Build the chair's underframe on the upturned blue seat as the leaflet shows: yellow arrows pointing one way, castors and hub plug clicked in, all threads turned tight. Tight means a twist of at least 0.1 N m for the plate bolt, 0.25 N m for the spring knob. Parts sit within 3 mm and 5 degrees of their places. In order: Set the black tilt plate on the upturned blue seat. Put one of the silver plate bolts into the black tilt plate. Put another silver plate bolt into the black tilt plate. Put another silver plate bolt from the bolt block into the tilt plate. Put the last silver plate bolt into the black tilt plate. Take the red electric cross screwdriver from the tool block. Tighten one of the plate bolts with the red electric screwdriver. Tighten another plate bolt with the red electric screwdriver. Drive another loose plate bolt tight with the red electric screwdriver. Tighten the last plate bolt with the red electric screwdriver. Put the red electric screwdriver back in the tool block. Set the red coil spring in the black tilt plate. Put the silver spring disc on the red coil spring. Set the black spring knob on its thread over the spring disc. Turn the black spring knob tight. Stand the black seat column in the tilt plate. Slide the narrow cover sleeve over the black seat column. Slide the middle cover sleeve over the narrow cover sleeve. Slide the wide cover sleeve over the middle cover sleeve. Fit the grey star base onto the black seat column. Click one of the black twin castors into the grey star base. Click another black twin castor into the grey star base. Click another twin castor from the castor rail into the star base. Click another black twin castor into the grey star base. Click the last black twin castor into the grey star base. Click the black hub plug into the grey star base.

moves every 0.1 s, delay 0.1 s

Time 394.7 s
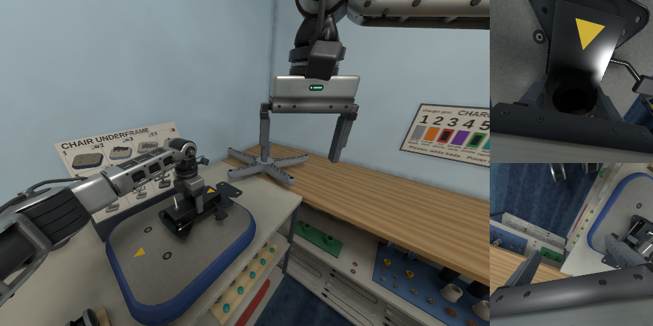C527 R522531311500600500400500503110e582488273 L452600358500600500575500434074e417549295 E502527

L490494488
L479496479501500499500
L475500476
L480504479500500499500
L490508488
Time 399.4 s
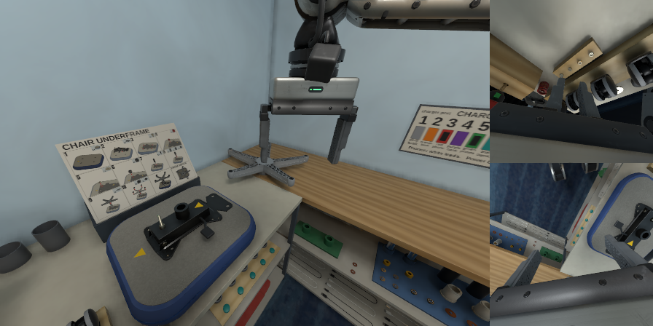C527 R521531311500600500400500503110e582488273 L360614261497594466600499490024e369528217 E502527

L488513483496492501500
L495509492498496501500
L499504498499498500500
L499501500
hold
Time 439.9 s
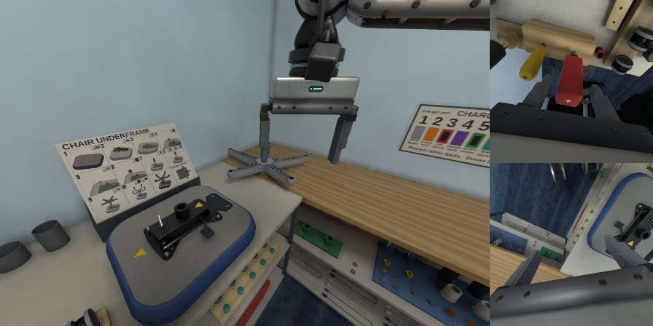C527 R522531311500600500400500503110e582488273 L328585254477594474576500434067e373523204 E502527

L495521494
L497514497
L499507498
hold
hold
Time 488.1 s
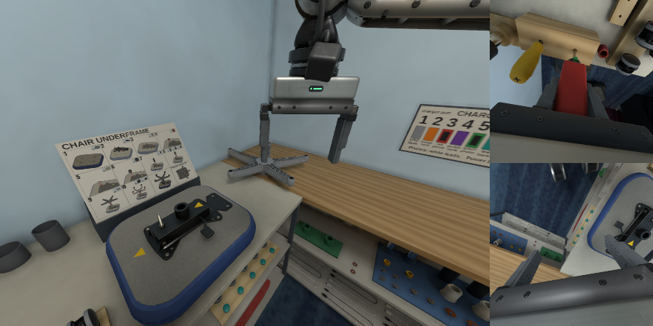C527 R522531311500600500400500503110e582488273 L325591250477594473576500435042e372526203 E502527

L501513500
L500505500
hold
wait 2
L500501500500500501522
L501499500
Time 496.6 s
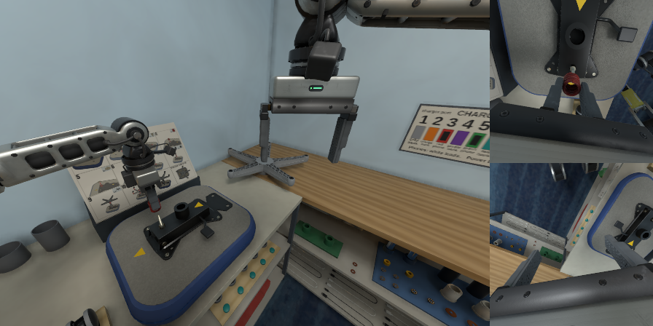C527 R521531311500600500400500503110e582488273 L431581338500600501567501426029e390532279 E502527

hold
hold
hold
L501512499
L502524498499500500500
L502532498
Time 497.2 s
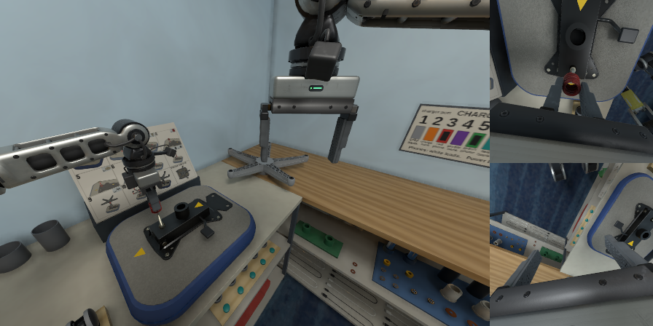C527 R521531311500600500400500503110e582488273 L431582338500600501567501426029e390533279 E502527

L501532500
L500527500
L500519500
L500509500
hold
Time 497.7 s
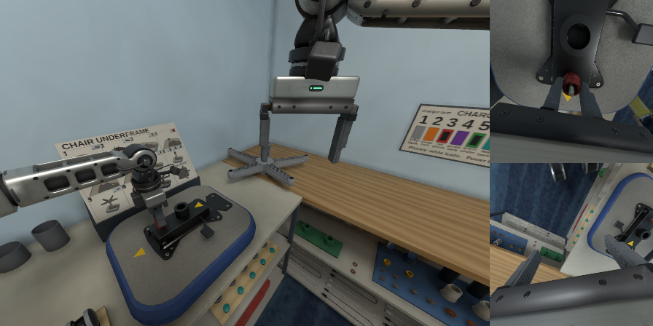C527 R522531311500600500400500503110e582488273 L432598338500600500567500426029e390538279 E502527

hold
L499500500500500500515
L498498500
L499486500
L500472500
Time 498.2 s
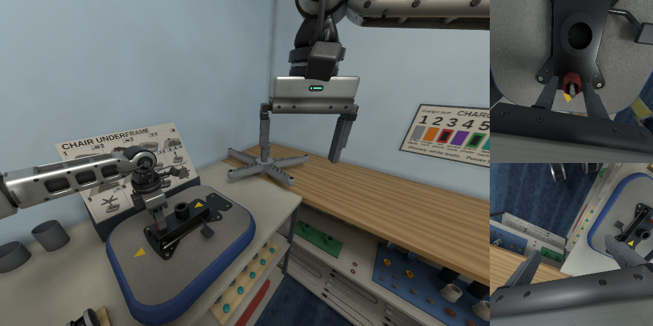C527 R521531311500600500400500503110e582488273 L431598338500600500567500426044e390538279 E502527

L500462499500498500500e499481498
L498461494499494500507e497481496
L493477477498484501500
L487498459498474501500
L483512447497469501500
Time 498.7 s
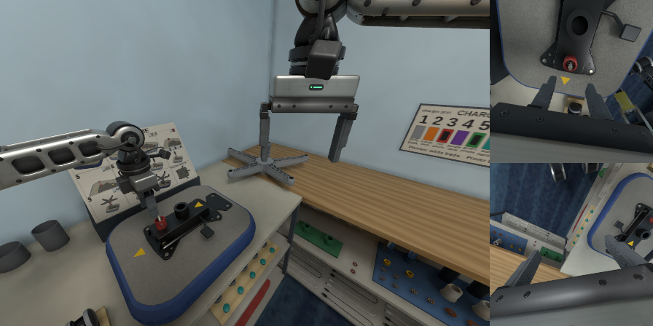C527 R521531311500600500400500503110e582488273 L430582331499600498579500438051e387531277 E502527

L483517444497469501500
L483520444497470501500
L483521444497470501500
L483522444496471500500
L483523445496472500500
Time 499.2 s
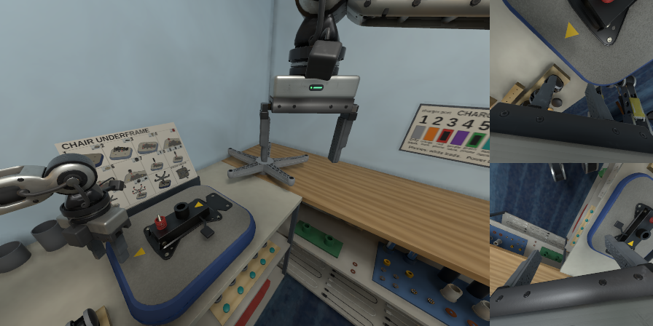C527 R521531311500600500400500503110e582488273 L421591305499600494599500485051e373535254 E502527

L483524446497473500500
L483524447497473500500
L483524447497473499500
Re500500501 L483525448497473499500e503496437
L483526448498474499500
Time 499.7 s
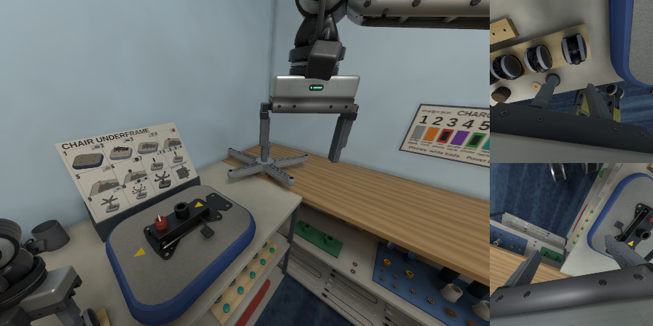C527 R521531311500600500400500503110e582488273 L411605273505599490592499540051e368536224 E502527

L483526449498474499500
L483527450498474498500
L483527452498475498500e522488451
L485523459498478499500e520491462
L488519468499482499500e517494473
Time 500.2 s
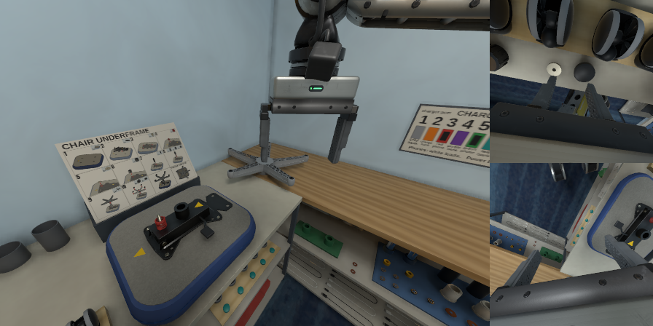C527 R522531311500600500400500503110e582489273 L402619246513599490563499578051e376531193 E502527

L492513480499488499500e510495484
L496507489499493500500e506500491
L498502496e502500497
L499501499500499500500
hold
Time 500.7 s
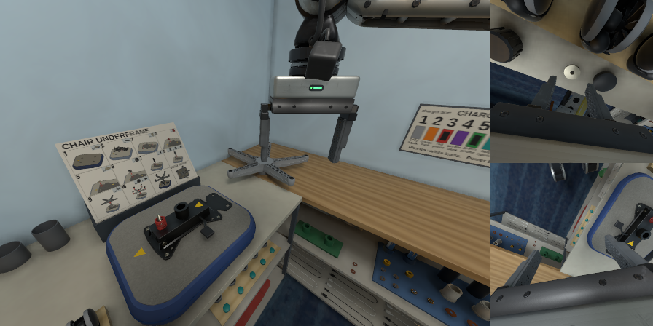C527 R522531311500600500400500503110e582489273 L399624238515598492549500587051e382529184 E502527

hold
L502508500
L503516500499501500500
L503519499
L502517499
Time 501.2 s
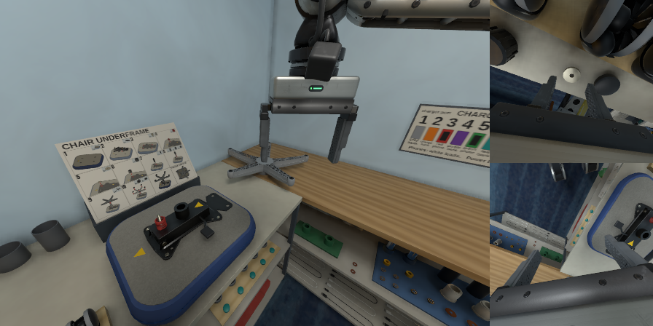C527 R521531311500600500400500503110e582489273 L400628238516598491549500587051e380530187 E502527

L502513499
L502510499
L501507499
L501504500
hold
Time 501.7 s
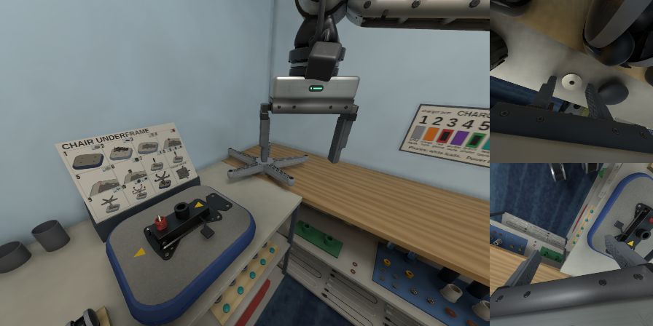C527 R521531311500600500400500503110e582489273 L401635237516598491550500587051e377532191 E502527

hold
L500500500500500500460
L500500500500500500460
L500500500500500500460
L500500500500500500490
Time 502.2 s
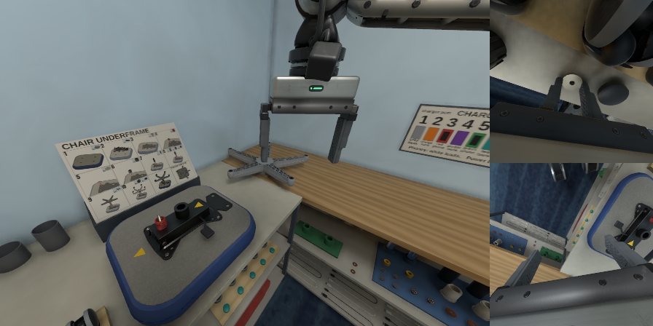C527 R521531311500600500400500503110e582489273 L401635237516598491549500587031e377533191 E502527

L500500500500500500490
L500500500500500500490
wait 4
L500486501500499500500e506496490
L500471504500498501500e511492481
L501459514500497501500e509493487
L503454527500496500500e501496499
L505456538500496499500e492504513
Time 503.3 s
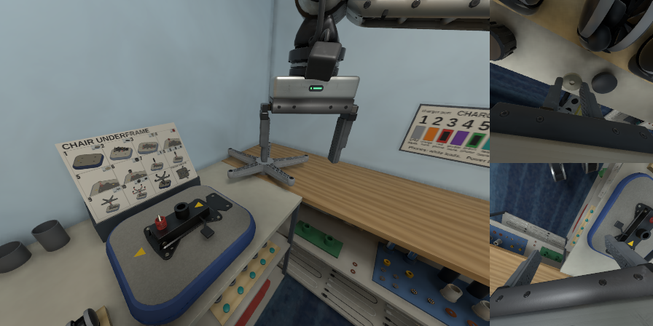C527 R521531311500600500400500503110e582489273 L401624240515599492547500588030e380530186 E502527

L506461546500497500500e483510527
L508466550500497500500e480513541
L510469552500497500500e479511549
L512473553500497499500e482510554
L513474554500497500500e485507559
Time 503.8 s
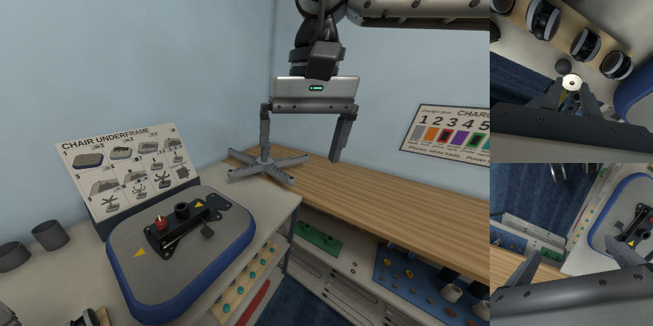C527 R522531311500600500400500503110e582489273 L404605261515599492542500591030e372534202 E502527

L514477554500497500500
L516478555
L517479554501498500500
L519480554501497500500
L520482554500497500500
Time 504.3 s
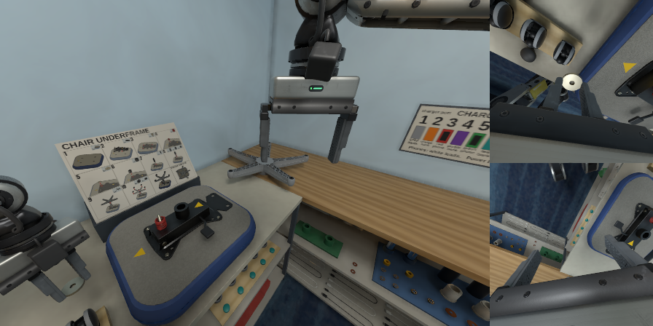C527 R522531311500600500400500503110e582489273 L413591293516598493537501593030e368536234 E502527

L521483553500498500500
L523484552501498500500
L524485551501498500500e524493549
L523488546501498500500e525491543
L521490539501498501500
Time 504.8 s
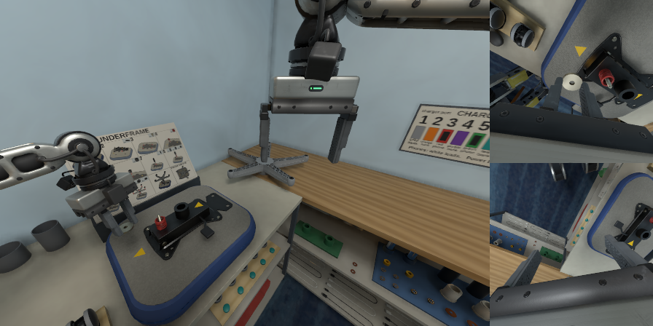C527 R521531311500600500400500503110e582489273 L425582321517598493533501594030e378534264 E502527

L517493530
L513496521501499500500
L507498513
L504500507
hold
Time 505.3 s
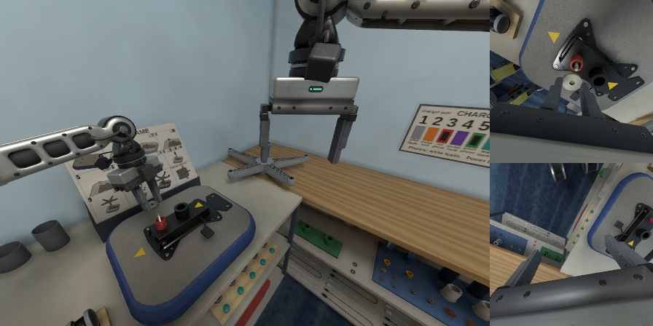C527 R521531311500600500400500503110e582489273 L433579335516599494531500595030e388532277 E502527

L501500501
hold
hold
L500509500
L499518501
L499523501499500499500
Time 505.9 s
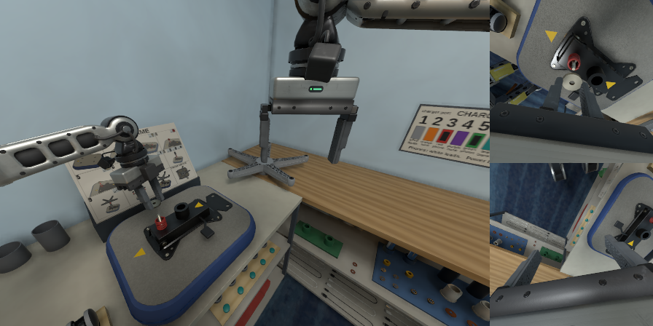C527 R521531311500600500400500503110e582489273 L433579337516599495531500595030e388533278 E502527

L500520501
L500512500
L500504500
hold
hold
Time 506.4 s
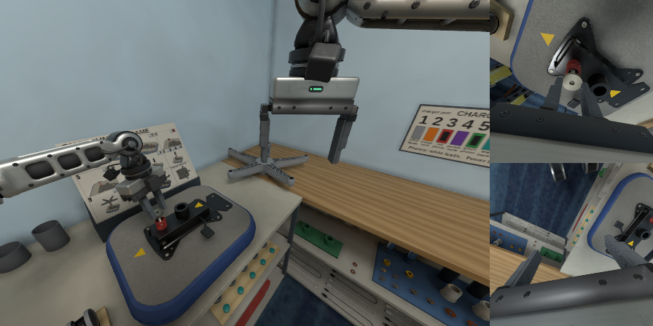C527 R521531311500600500400500503110e582489273 L433588337517598494531500595030e388536278 E502527

hold
L500500501
L500501501
L500504501
L500505500
L500506500
L500506500
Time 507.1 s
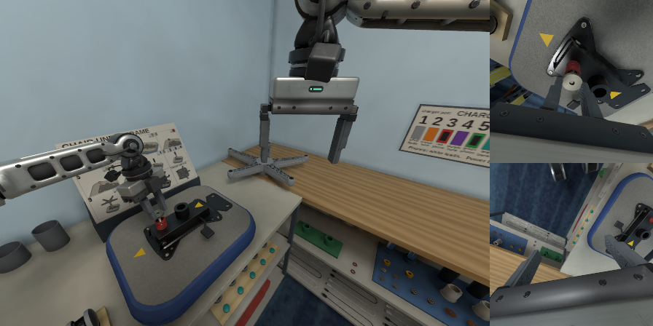C527 R521531311500600500400500503110e582489273 L433589337517598494531500595030e388536278 E502527

L500506500
L500505500
L500505500
L500506500
L500506500
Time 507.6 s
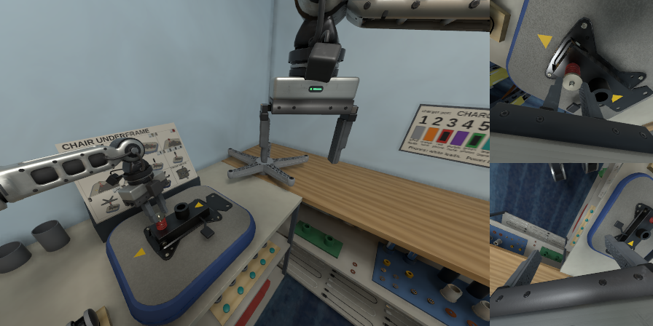C527 R521531311500600500400500503110e582489273 L433592337517598494531500595030e388537278 E502527

L500505500
L500504499
L500500500
hold
hold
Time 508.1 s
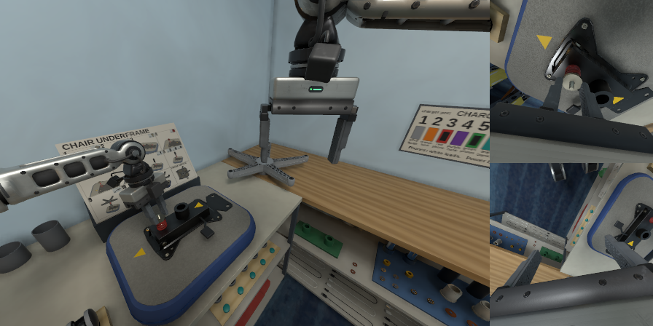C527 R521531311500600500400500503110e582489273 L433594337517598494531500595030e388538278 E502527

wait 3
L500500500500500500517
L500497500
L497484501
L494471500501501500500
L488471489501509501500
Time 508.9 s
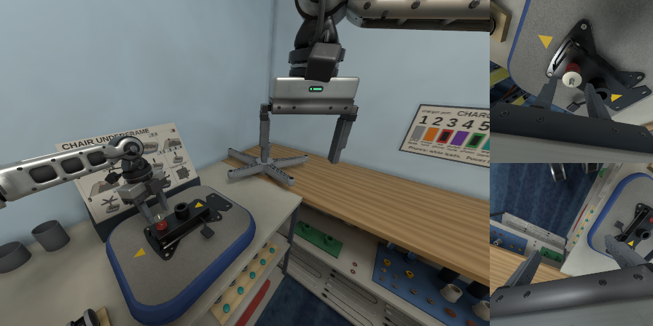C527 R521531311500600500400500503110e582489273 L432589338517598494531500595047e388537278 E502527

L481479476501519503521
L474493463502522503500
L472505454502522503500
L471513450501520503500
L472515451501519502500
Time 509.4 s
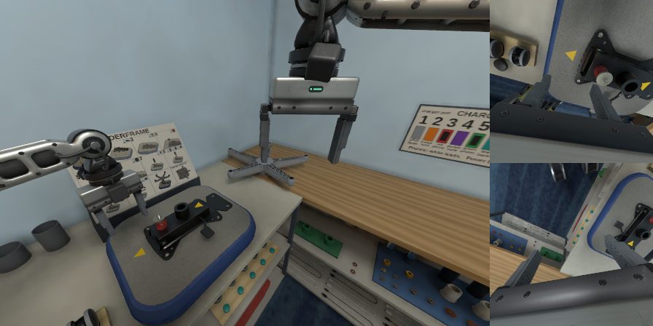C527 R521531311500600500400500503110e582489273 L422583323511599493558499582068e379535265 E502527

L472517451501517502500
L472518451501516502500
L473518451502516501500
L474518453502515501500
L478516460501513501500
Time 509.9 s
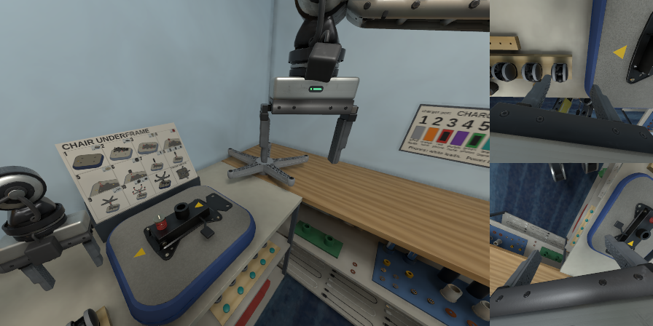C527 R522531311500600500400500503110e582489273 L406593294505600494582499557068e369536237 E502527

L483513469501511501500
L491508483
L497503494500502500500
hold
hold
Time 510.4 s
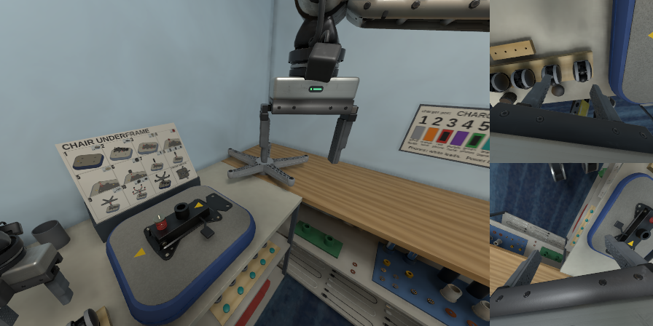C527 R521531311500600500400500503110e582489273 L400598283503600495589499546068e368535220 E502527

B500500501
B500500510
B500500526
R499500500 L499500499 B500500544
B500500557
R499500500 B500500563
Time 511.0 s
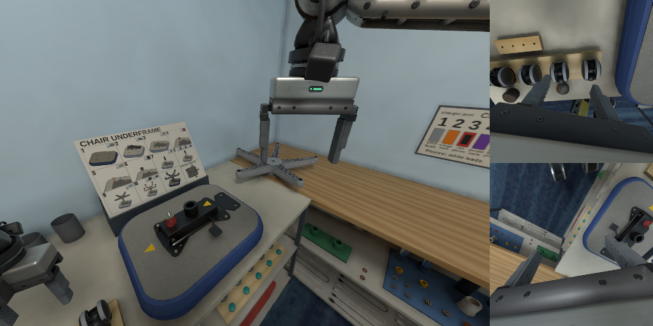C527 R521531311500600500400500503110e582489273 L400598283503600495589499546068e368535220 E502527

L500500500 B500500563
B500500557
B500500545
B500500528
hold
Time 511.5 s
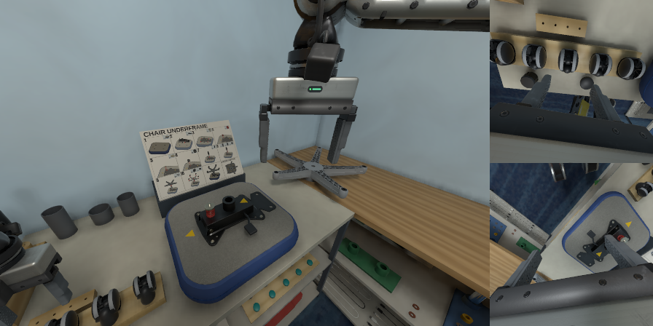C527 R521531311500600500400500503110e581489275 L400598283503600495589499546068e368535218 E502527

R501500500 L501500501
hold
hold
hold
L491508482501505501500
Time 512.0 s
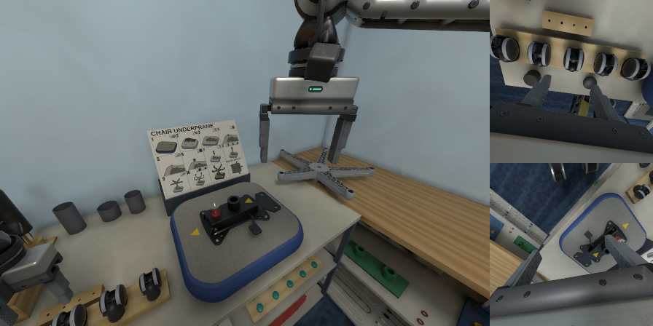C527 R521531311500600500400500503110e582489273 L400598283503600495589499546068e368535220 E502527

L482517464501511501500
L478521456502513501500
L479522457502512501500e515491453
L481522458502512501500
L483521461502512501500
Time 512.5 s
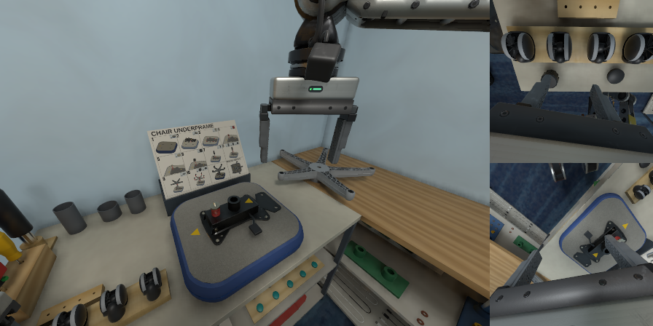C527 R521531311500600500400500503110e582489273 L392605269501600497595500532068e373531201 E502527

L487518467501510501500
L491515476501508500500
L495510485501505500500
L497505492500503500500
L499502497
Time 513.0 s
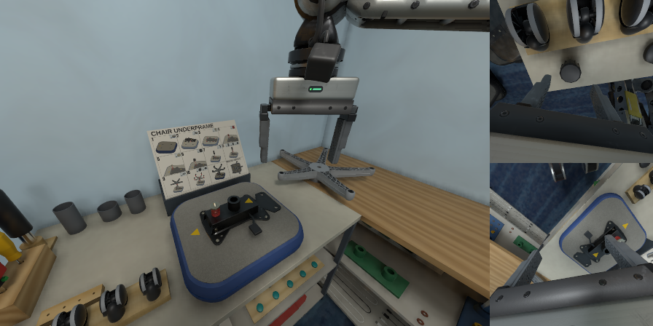C527 R521531311500600500400500503110e582489273 L385615251500600500599500514068e380526188 E502527

hold
hold
hold
L500515503e494506507
L500529505e489512515
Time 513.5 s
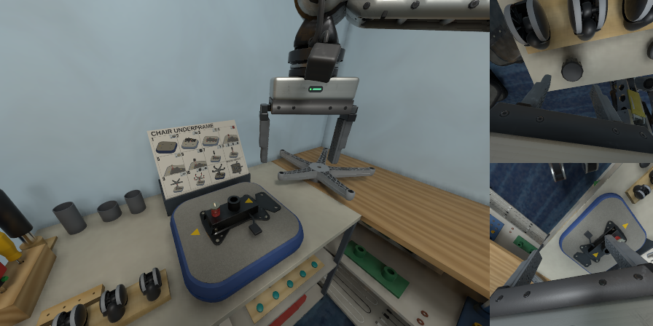C527 R521531311500600500400500503110e582489273 L385616250500600500599500513068e380526188 E502527

L499534504
L500530502
L500523500
L500515499
L500507500
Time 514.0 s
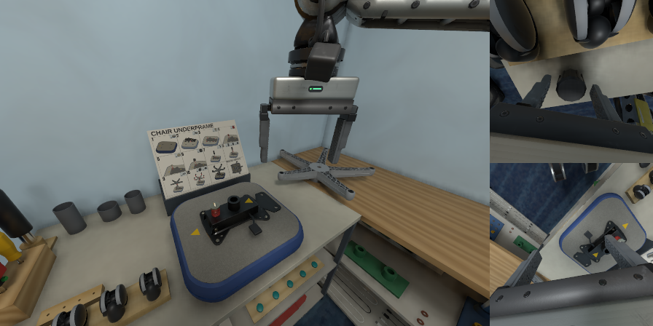C527 R521531311500600500400500503110e582489273 L385632252500600499599500513068e374531197 E502527

hold
L500500500
L500500500501500500497
hold
L500500500500500500497
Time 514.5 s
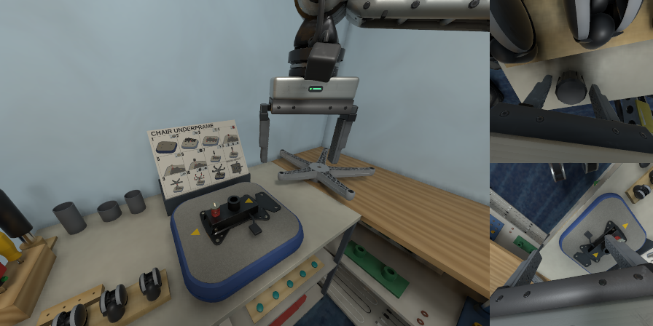C527 R521531311500600500400500503110e582489273 L385633252500600500599500513065e374531198 E502527

hold
L500500500500500500497
hold
L500500500500500500497
hold
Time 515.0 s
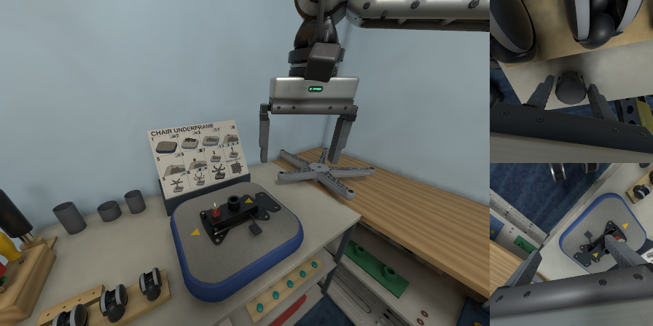C527 R521531311500600500400500503110e582489273 L385633252500600500599500513056e374531198 E502527

L500500500500500500497
hold
L500500500500500500497
hold
L500500500500500500497
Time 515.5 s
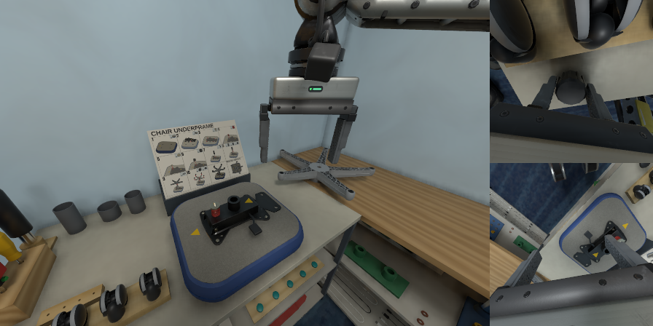C527 R521531311500600500400500503110e582489273 L385633252500600500599500513050e374531198 E502527

hold
L500500500500500500497
hold
L500499500500500500497
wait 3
L500488500500498501500
L501475502500497501500e507495486
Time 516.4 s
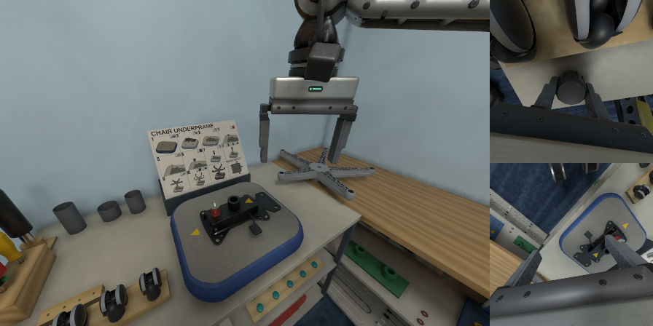C527 R521531311500600500400500503110e582489273 L385633252500600500599500513045e374531198 E502527

L504462508500495500500e508495485
L508455516500494500500e505497491
L512454523499495500500e499502501
L516457529499496500500e493508514
L518461534500496499500
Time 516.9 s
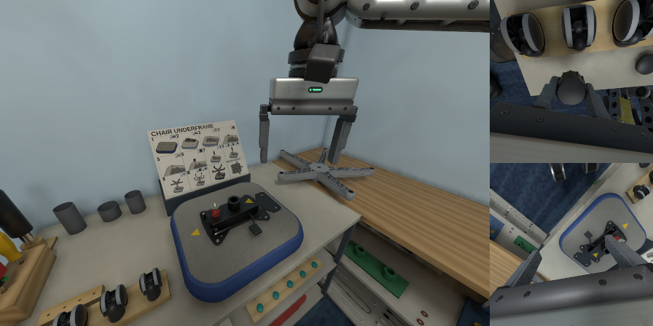C527 R521531311500600500400500503110e582489273 L388613258499600500598501521045e376529193 E502527

L519464537500496499500
L521466539500497500500
L522469540500497500500
L521471542500497500500
L521473541500497500500
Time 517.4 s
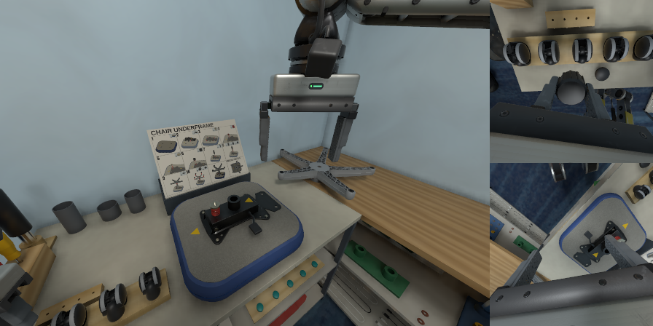C527 R521530311500600500400500503110e582488273 L397595275500600500596501527045e370533211 E502527

L519478535500498500500
L515484527500498500500
L508492515
hold
hold
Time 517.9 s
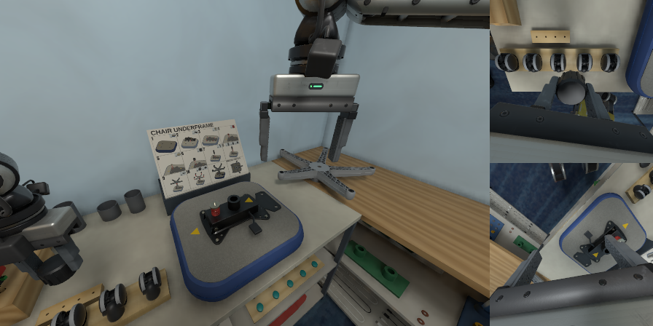C527 R521530311500600500400500503110e582488273 L407583293500600499595501531045e368535233 E502527

hold
L500500500
hold
B500500495
B500500482
R501500500 B500500464
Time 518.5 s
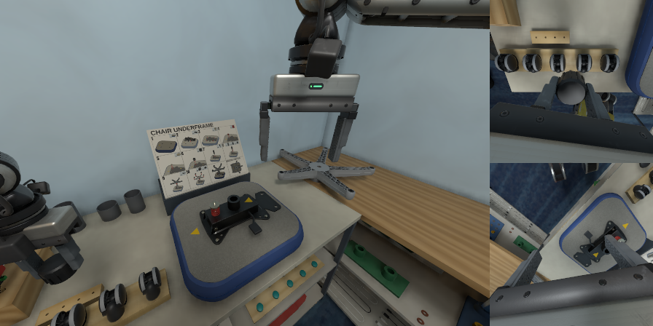C527 R521530311500600500400500503110e582488273 L407583293500600499595501531045e368535234 E502527

L501499501 B500500449
L501499501500501500500 B500500441
L501500501 B500500443
B500500453
B500500469
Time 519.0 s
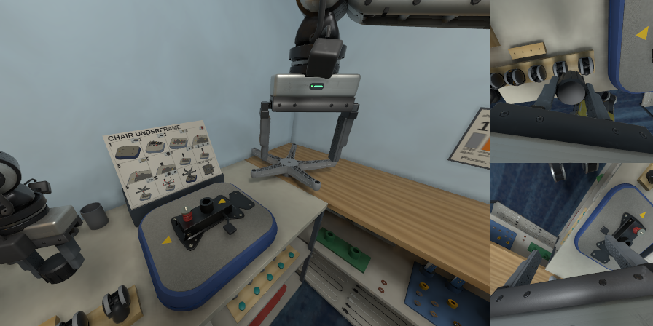C527 R522530311500600500400500503110e583488271 L407583294500600499595500530045e369535236 E502527

L499500499 B500500487
R499500500
L499500499
hold
hold
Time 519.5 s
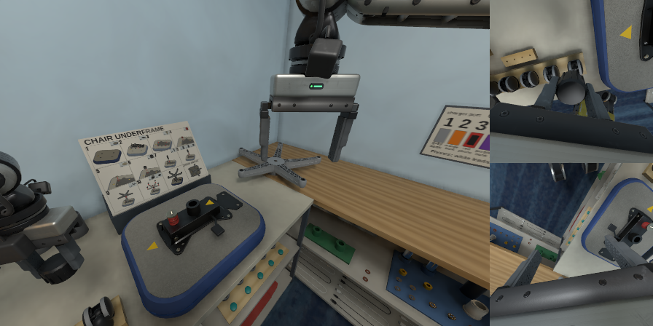C527 R521530311500600500400500503110e582488273 L407583294500600499595500530045e368535233 E502527

hold
L503499503500501500500
L516496520500506500500
L531492539500510500500
L538489548500512500500
